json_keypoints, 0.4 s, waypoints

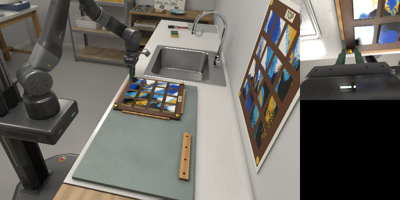R 415 338 47, 0 -1 -100, -3 -100 1, 27. Base. Camera 676 -714 642, -11 81 -58, 98 17 5
{"arm": {"points": [415.7, 338.4, 167.1, 416.2, 361.4, 47.0, 414.8, 314.0, 47.3]}, "base": [0.0, 0.0, 0.000]}

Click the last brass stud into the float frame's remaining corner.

{"arm": {"points": [416.1, 337.9, 183.0, 416.2, 347.5, 63.0, 415.6, 327.1, 63.1]}, "base": [-0.1, 0.0, 0.000]}
